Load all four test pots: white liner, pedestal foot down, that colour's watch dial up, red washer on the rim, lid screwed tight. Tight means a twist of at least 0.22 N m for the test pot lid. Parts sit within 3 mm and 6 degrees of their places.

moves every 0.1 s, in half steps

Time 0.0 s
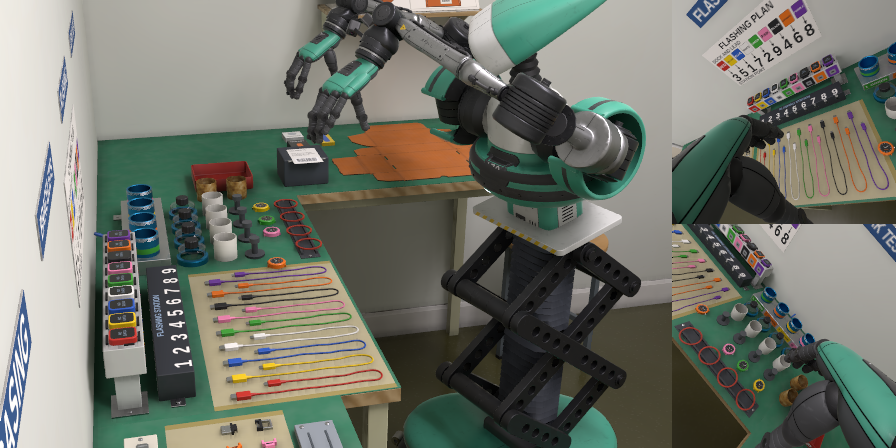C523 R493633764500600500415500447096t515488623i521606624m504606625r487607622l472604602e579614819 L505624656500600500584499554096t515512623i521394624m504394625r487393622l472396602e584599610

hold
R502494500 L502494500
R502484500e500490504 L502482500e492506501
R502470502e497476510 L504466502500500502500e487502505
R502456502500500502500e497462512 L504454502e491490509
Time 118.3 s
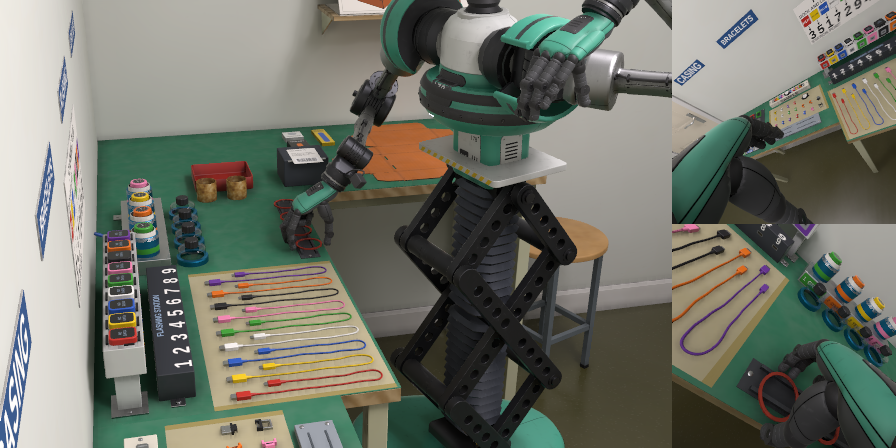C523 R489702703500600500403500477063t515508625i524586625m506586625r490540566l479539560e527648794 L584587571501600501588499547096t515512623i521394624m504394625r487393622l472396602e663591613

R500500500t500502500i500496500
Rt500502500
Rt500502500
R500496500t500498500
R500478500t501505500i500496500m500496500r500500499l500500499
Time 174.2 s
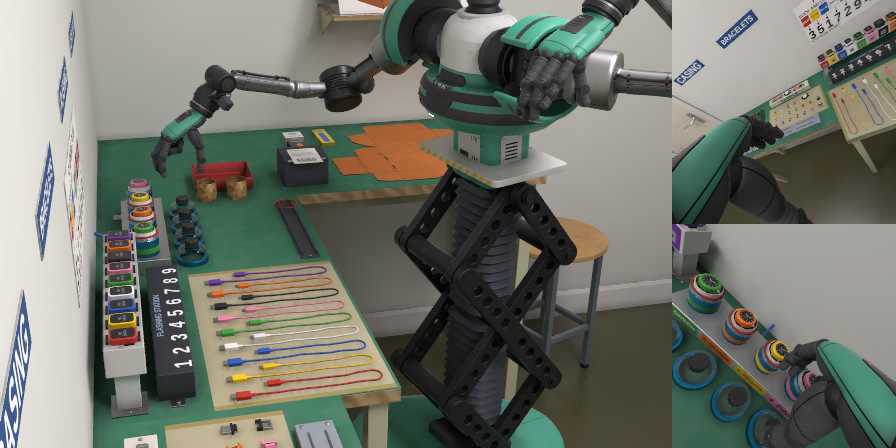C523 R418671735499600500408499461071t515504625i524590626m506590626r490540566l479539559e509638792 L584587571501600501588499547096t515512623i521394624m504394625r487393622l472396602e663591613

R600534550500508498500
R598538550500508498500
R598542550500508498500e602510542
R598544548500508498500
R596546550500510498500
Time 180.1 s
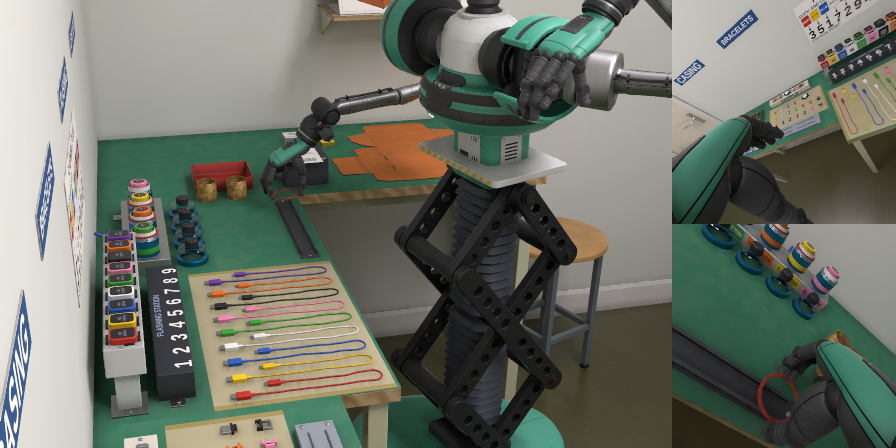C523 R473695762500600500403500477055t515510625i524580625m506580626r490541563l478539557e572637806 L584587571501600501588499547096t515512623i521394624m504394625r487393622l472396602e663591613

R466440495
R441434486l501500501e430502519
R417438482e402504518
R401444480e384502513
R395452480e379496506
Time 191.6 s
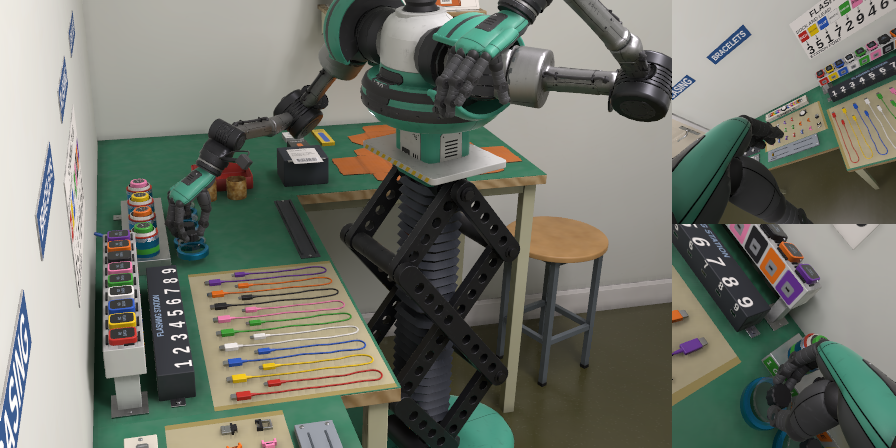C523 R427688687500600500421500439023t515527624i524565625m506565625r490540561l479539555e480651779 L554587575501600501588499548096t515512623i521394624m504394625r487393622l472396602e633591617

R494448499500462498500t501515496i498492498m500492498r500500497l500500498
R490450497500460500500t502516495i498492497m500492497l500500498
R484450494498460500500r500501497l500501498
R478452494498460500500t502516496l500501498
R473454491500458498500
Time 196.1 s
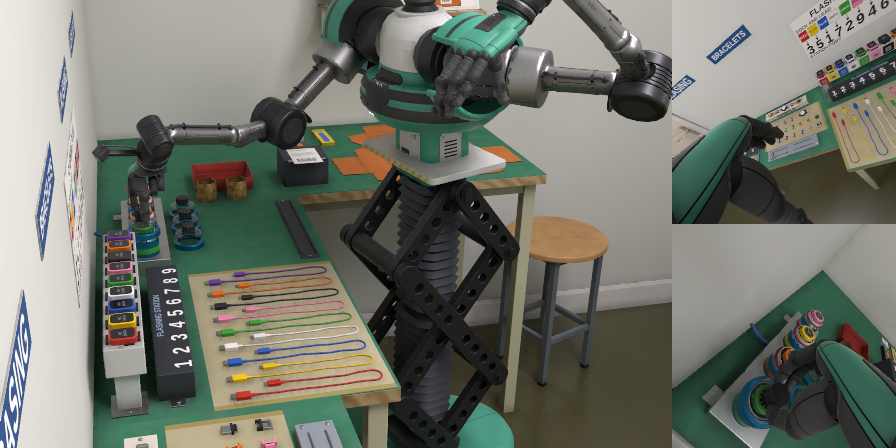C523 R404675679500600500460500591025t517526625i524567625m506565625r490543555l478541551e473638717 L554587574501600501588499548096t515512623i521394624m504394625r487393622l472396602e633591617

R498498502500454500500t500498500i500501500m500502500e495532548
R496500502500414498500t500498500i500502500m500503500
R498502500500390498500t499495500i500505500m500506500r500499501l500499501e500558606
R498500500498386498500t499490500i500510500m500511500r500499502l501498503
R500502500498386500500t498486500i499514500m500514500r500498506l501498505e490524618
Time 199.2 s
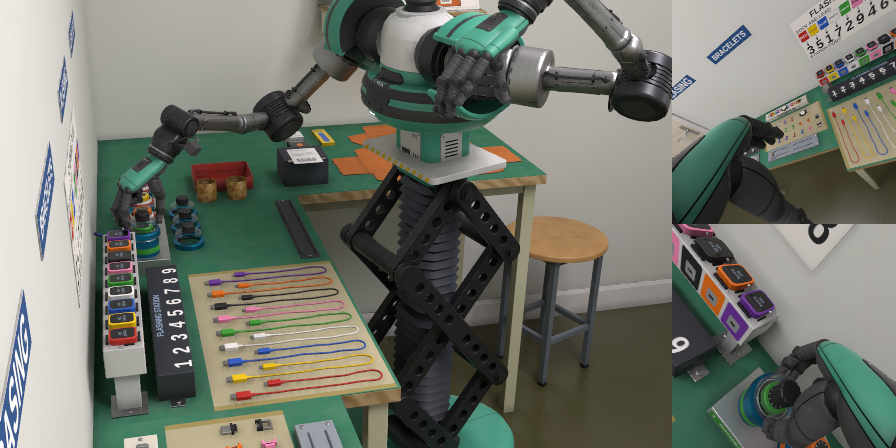C523 R403680679501600500416500446051t515514625i524579625m506580625r490540561l479539555e469648762 L554587575501600501588499548096t515512623i521394624m504394625r487393622l472396602e633591617

R498500500502614502500
R498500502502614502500t503530493i498485497m500485496r500501497l500501498
R498500502502614500500
R498498502502614500500
R498498502502614500500t502531493i499486498r499501498l500501498
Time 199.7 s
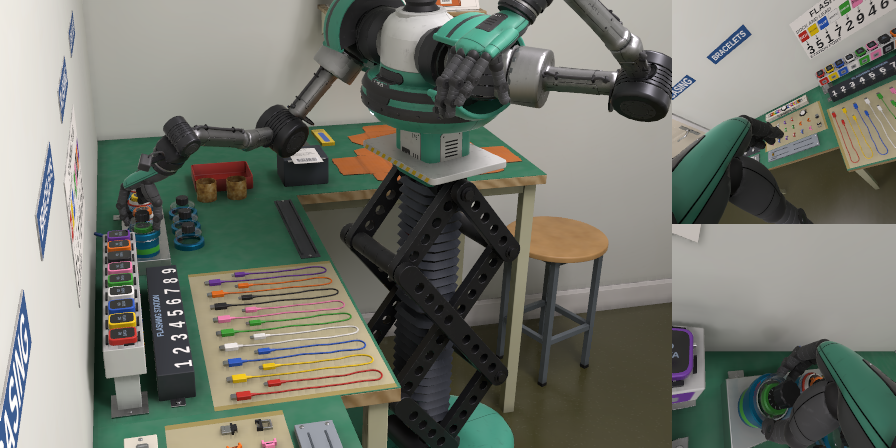C523 R403680679500600499414501551051t516513624i524579625m506579625r490541558l479540553e473649738 L554587575501600501588499548096t515512623i521394624m504394625r487393622l472396602e633591617

R500498502502614500500e489444390
R500498502502606500500e473424409
R500498502502568500500m500486497r500502499l500501499
R500498502502528500500
hold
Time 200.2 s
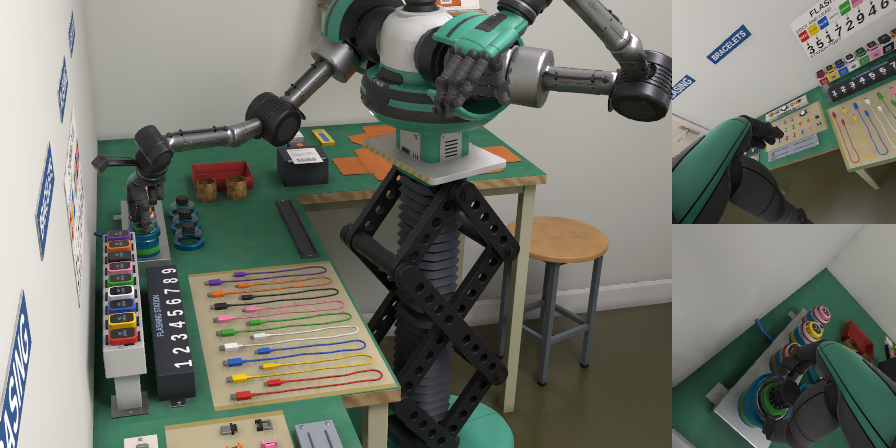C523 R403680679500600500460500591051t515513624i524579625m506579626r490543556l478542551e470637720 L554587574501600501588499548096t515512623i521394624m504394625r487393622l472396602e633591617

hold
R500498502t502523496i498490498m500489497e493500507
Rt500508499i499496499m500496499e491498509
Rt500499500i500501500m500501500
R500498502500492500500t500499500m500502500
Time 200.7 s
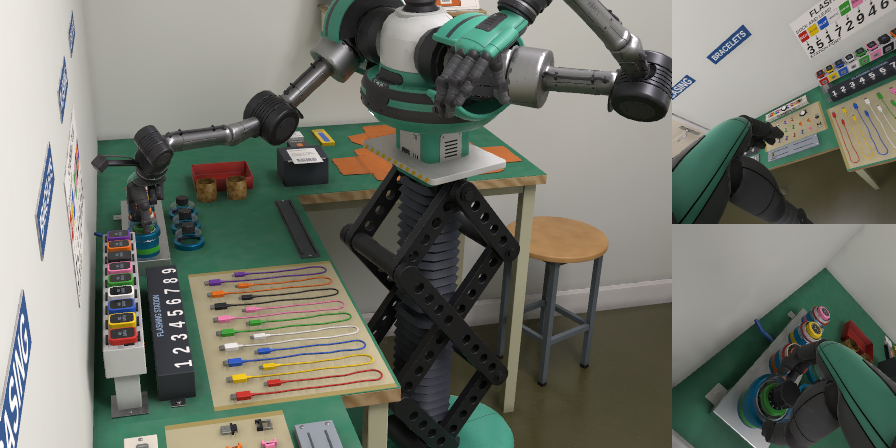C523 R403680679500600500459500591055t515510624i524580625m506580626r490543556l478542550e468636720 L554587575501600501588499548096t515512623i521394624m504394625r487393622l472396602e633591617

R500498500500454500500t500499500i500502500m500502500e497530550
R500500500500414500500t500499500i500503500m500503500
R504502500500392498500t500497500i500504500m500504500
R504502500500386498500m500503500
R502500500498386500500t500497500r500500501
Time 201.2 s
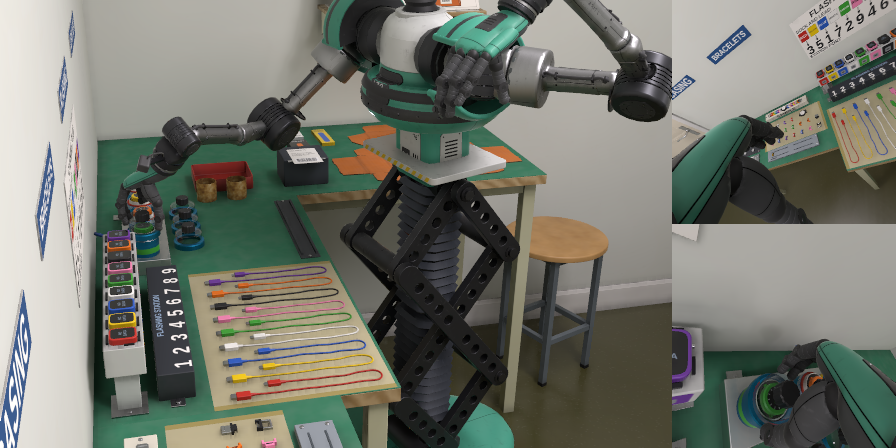C523 R403680679500600501410500544062t515507624i524584625m506584626r490543556l478542550e468646741 L554587575501600501588499548096t515512623i521394624m504394625r487393622l472396602e633591617

R502500498498386500500t500501500r500499502l500499501
R502500498498386500500t500502500r500498506l500499504
R502500500498384498500t500503500m500499500r500499504l501498507
R500498502498386498500r500498506
R498498502498386500500r500499505l500500502
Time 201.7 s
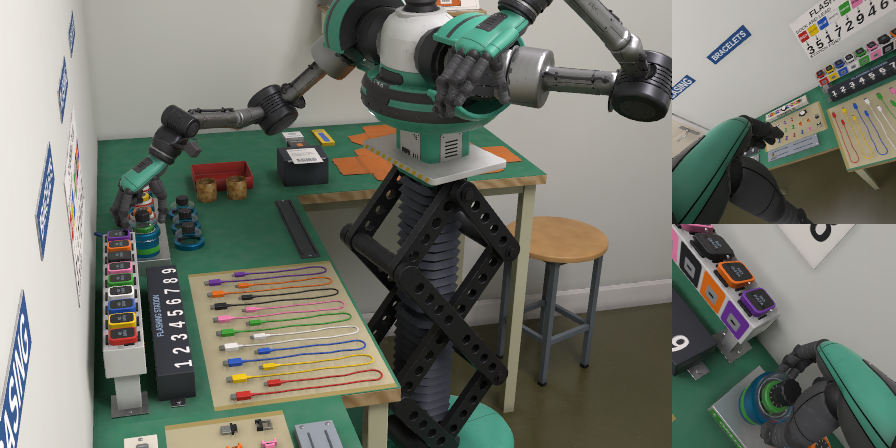C523 R404680679500600501421501438060t515509624i524584625m506584626r490541563l479540557e466644764 L554587575501600501588499548096t515512623i521394624m504394625r487393622l472396602e633591617

R498498502498386500500l500500502
R498498502496386498500
R498498500496388498500r500500501
R498496498496394498500
R500496498496430500500l501499501
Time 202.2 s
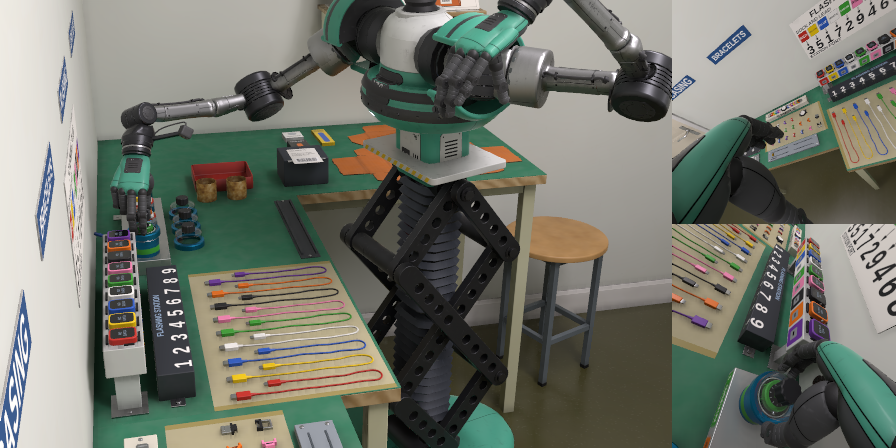C523 R403680679500600501498501400060t515509624i524585625m506584626r490540566l478540559e459635762 L554587575501600501588499548096t515512623i521394624m504394625r487393622l472396602e633591617

R500496498498472500500
hold
hold
Rt500503500i500497500m500497500
Rt500505500i500495500m500495500
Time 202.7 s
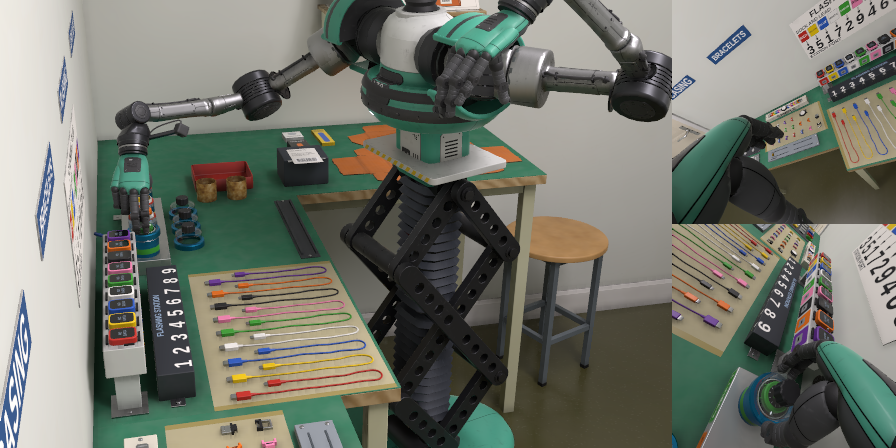C523 R403680679500600500511500401057t515510624i524583625m506583626r490540566l479539559e457634760 L554587575501600501588499548096t515512623i521394624m504394625r487393622l472396602e633591617

Rt500505500i500495500m500495500
R500500502500508500500t499500500i499500500m500500499
R500500502500544500500t500510500i499496500m500495499r500500499l500500499
R498502502500586500500t501522497i499490499m500490497r500500497l500500498
R500502500500606500500t503530494i499485498m500485497l501500497
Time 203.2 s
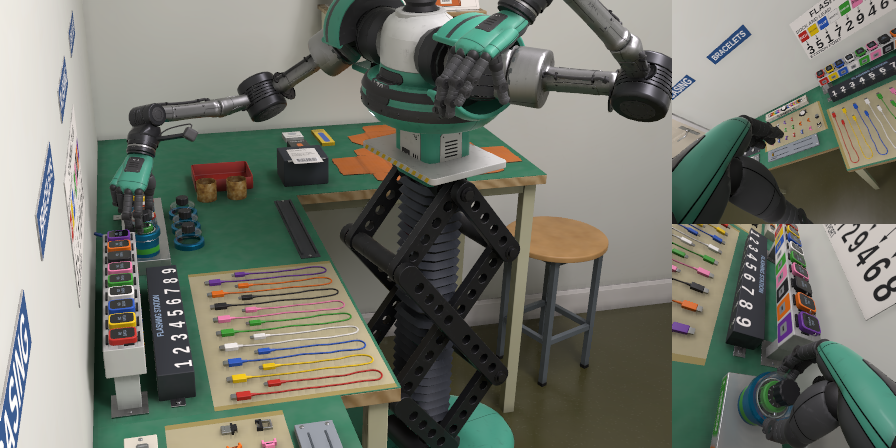C523 R403680679500600500471500404052t515514625i524581625m507581625r490540564l479539558e460637765 L554587575501600501588499548096t515512623i521394624m504394625r487393622l472396602e633591617

R500500500500608500500r500500497
R500500498500610500500t503529494i498484498m499484497r500500497l501501497
R498500496500612502500r500500497
R498500498500614502500r500500497l500500498
R498500498500616500500t502530493r500500497l500500498
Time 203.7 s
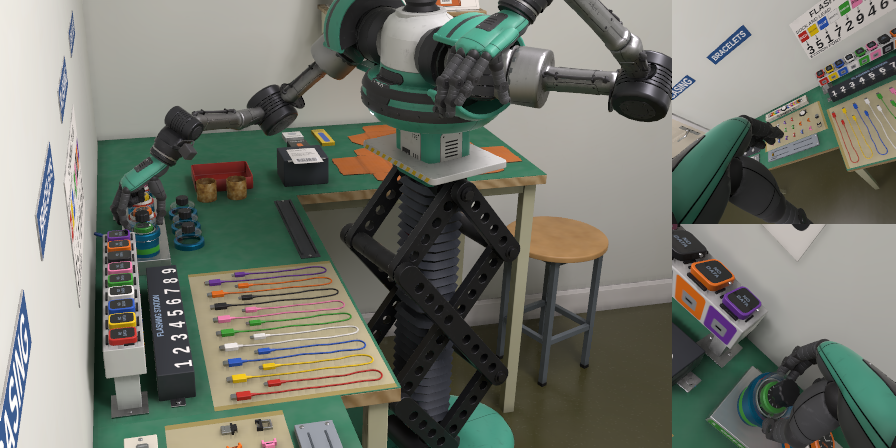C523 R403680679500600499404500471051t515513625i524580625m506579625r490540560l479540554e466644763 L554587575501600501588499548096t515512623i521394624m504394625r487393622l472396602e633591617

R498500498502616500500
R498500498502614500500
R498500500502614500500t503531493m500487497r500501498l500501498
R498498500502614500500
R498498500502614500500
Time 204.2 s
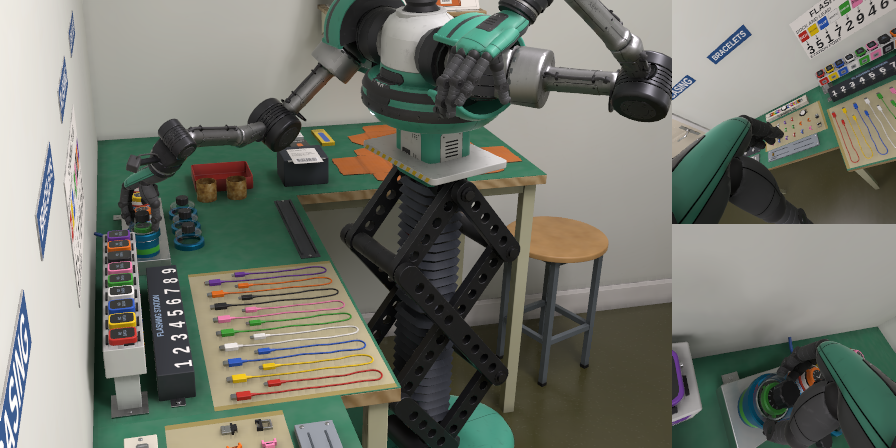C523 R403680679500600499425501566051t514512624i523579625m506579625r491541557l479541551e469645736 L554587575501600501588499548096t515512623i521394624m504394625r487393622l472396602e633591617

R498498500502610500500i499487498r499501499l500501499
R500498500502574500500
hold
R500498502502506498500t506531493r500502499
hold
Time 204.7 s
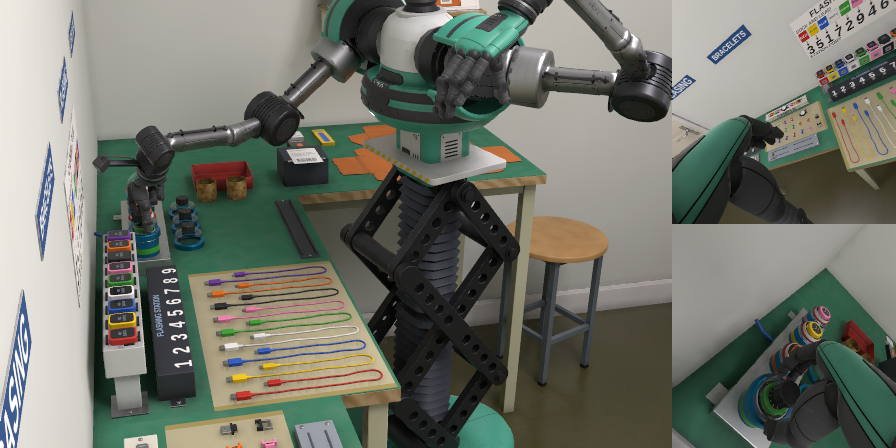C523 R403680679500600500459500591051t514512624i523579625m506579626r490542556l478542551e469637721 L554587575501600501588499548096t515512623i521394624m504394625r487393622l472396602e633591617

hold
Rt504525495i499490498m500489497
Rt501510499i500496499m500496499
Rt500499500i500501500m500501500r500499500
R498498500500492500500t500499500
R498498500500456498500t500499500i500502500m500502500e497528546
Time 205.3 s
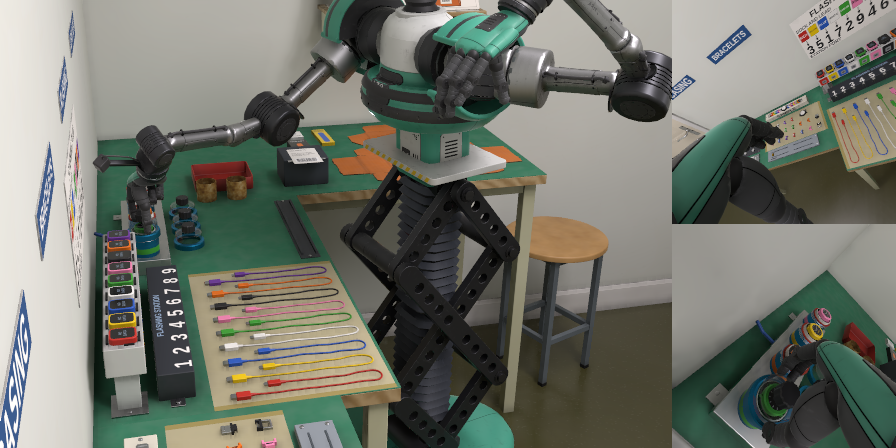C523 R403680679499600500455500589056t514510624i524580625m506580626r490542556l478542551e469637721 L554587575501600501588499548096t515512623i521394624m504394625r487393622l472396602e633591617

R500500500500414498500t500499500i500503500m500503500
R504502500500390498500t500497500i500504500m500504500
R506502501500386498500t500497500e499536616
R504502500500386498500i500501500
R502500500500386498500t501500500r500498503l501498502
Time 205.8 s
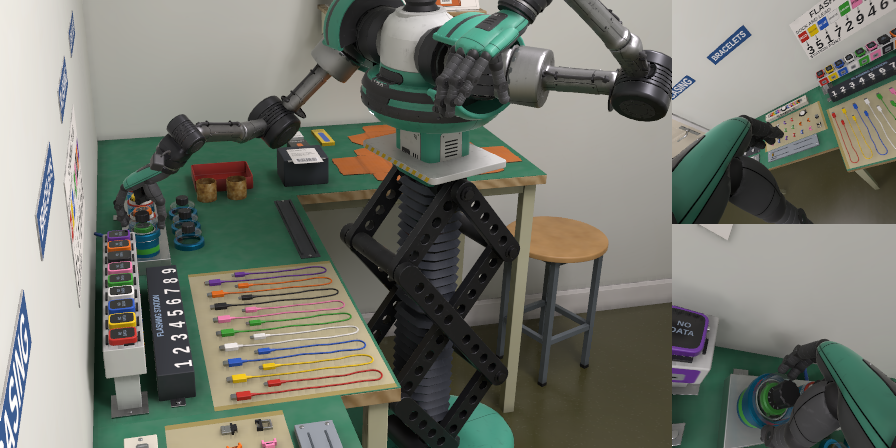C523 R403680679500600500401500515063t514506624i524584625m506584626r490542556l478542551e468647747 L554587575501600501588499548096t515512623i521394624m504394625r487393622l472396602e633591617

R502500500500386498500t501502500r500499506l500498505
R502500500498386498500t501503500r500499505l500499504e485478595
R500500502498384498500l500499506
R500498502498386498500m501500500r500501504
R498498502498388498500
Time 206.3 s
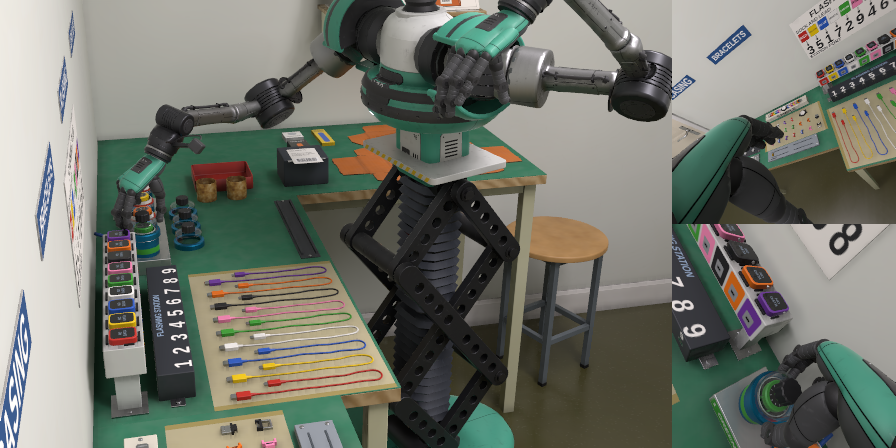C523 R404680679500600502435501424060t515509624i524584625m506584626r490541563l478539558e464641767 L554587575501600501588499548096t515512623i521394624m504394625r487393622l472396602e633591617

R498498500496390498500r500500502
R496496500496390498500r500499501
R498496500496392498500m500499500r500499501
R500496498496426498500
Rr500500501
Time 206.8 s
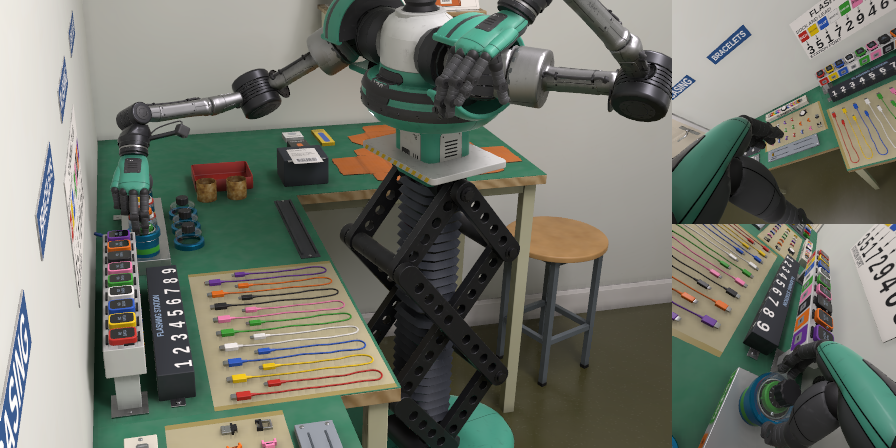C523 R403680679500600500508500400060t515509624i524584625m507584626r490540565l478539559e457634761 L554587575501600501588499548096t515512623i521394624m504394625r487393622l472396602e633591617

R500498500500494500500l500500501
hold
hold
Rt500503500i500498500m500497500
Rt500505500i500495500m500495500l501500500
R500500500t500505500i500495500m500495500
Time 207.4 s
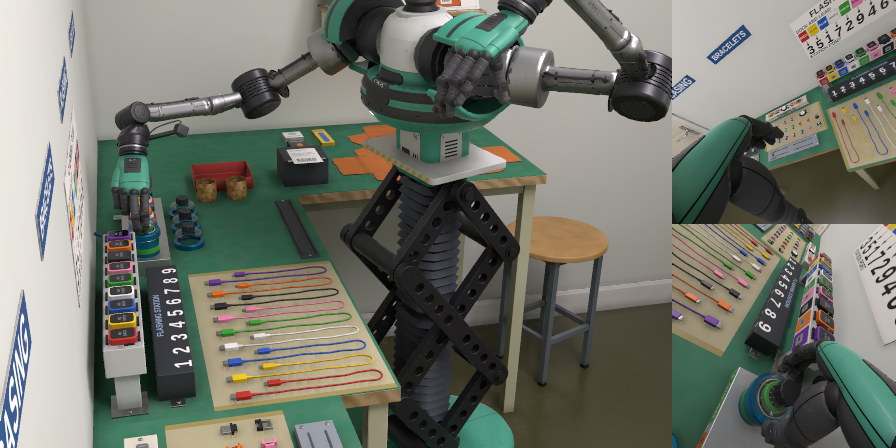C523 R403680679500600500511500401056t515511624i524582625m507582626r490540566l478539560e457633760 L554587575501600501588499548096t515512623i521394624m504394625r487393622l472396602e633591617

R500500502500508500500t500501500i500499500m500500499
R500500502500544500500t501511500i500496500m500495499r500500499l500500499
R498502502500582500500t502522497i499491499m499489497r500500497l500500498
R500502502500604500500t503530494i499486498m499485497l501500497
R500502500500608502500t502528494i498485498r500500497
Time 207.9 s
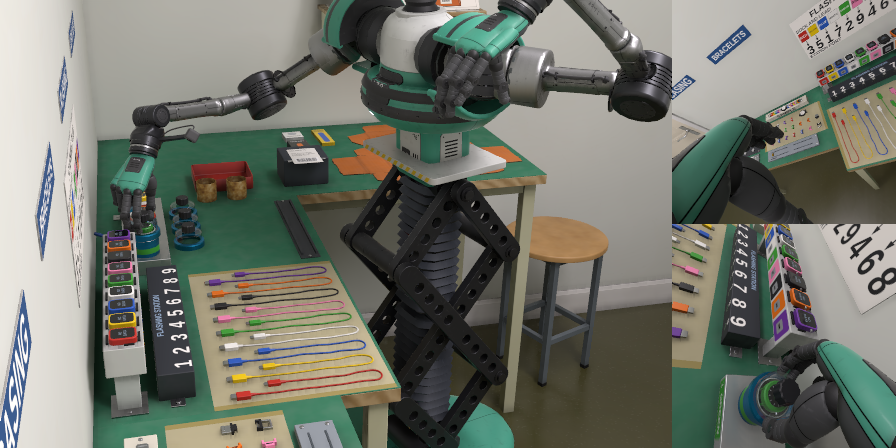C523 R403680679500600500464500407052t515514624i524581625m506581625r490540563l479539558e461637768 L554587575501600501588499548096t515512623i521394624m504394625r487393622l472396602e633591617

R498502498500610502500t502529494i498483498m500484497r500500497l501501497
R498502498500612500500
R498502498500614500500t502529493r500500497l500500498
R498502498500614500500i499485498l500500498
R498500500502614500500t502530493r499500497l500500498
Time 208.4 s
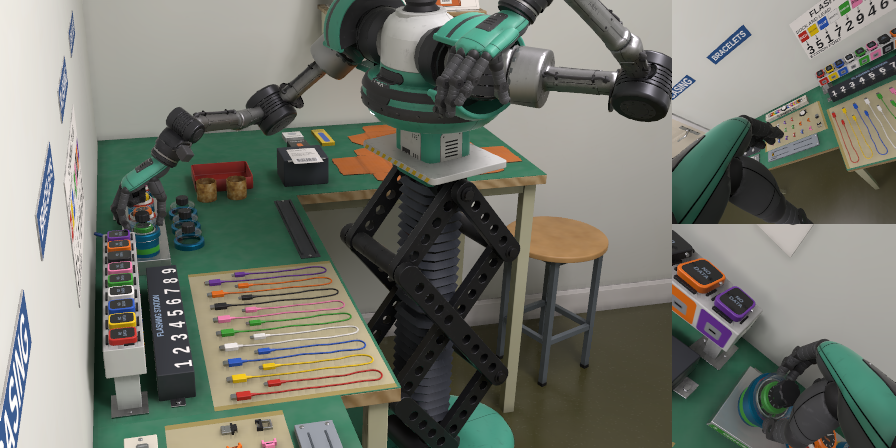C523 R403680679500600499402500479051t515513624i524579626m506579625r491540559l479539554e466644760 L554587575501600501588499548096t515512623i521394624m504394625r487393622l472396602e633591617

R498500500502616500500
R498500500502616500500r500501498l500501498
R498500500502614500500
R498500500502614500500
R498500502502612500500i498487498m500487497r499501499l500501499
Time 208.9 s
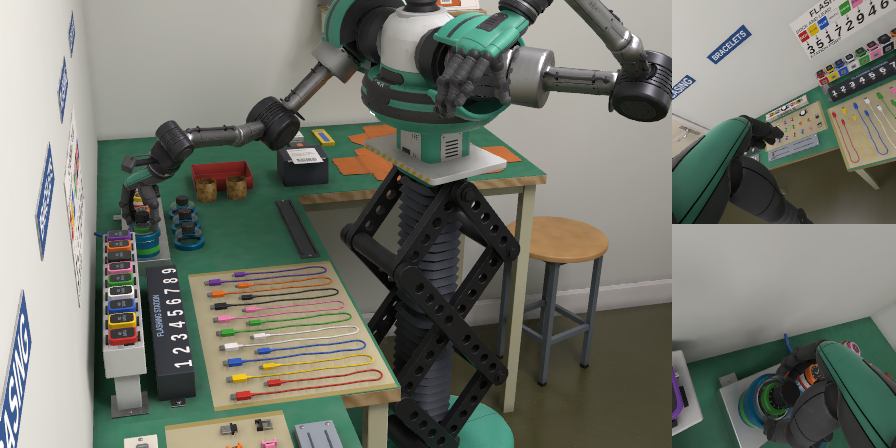C523 R403680679500600499431501572051t513512624i524579626m506579625r491541557l479541551e468643731 L554587575501600501588499548096t515512623i521394624m504394625r487393622l472396602e633591617

R500500500502578498500
R500500500502534498500t506532494r499502499
hold
hold
R500500502t506527495i499489498m499488497
